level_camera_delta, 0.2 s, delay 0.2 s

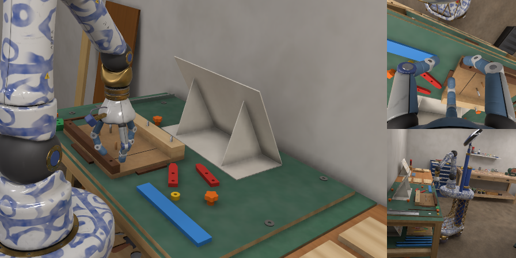R -162 470 920, 1 100 1, -47 -1 88, 54, tips 0 -35 146, 30 17 146, -30 17 147. Base. Camera 593, 3 39 92, 100 -8 0

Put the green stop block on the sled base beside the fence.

R500500500500500500501t500500500i500500500m500500500 B500523500
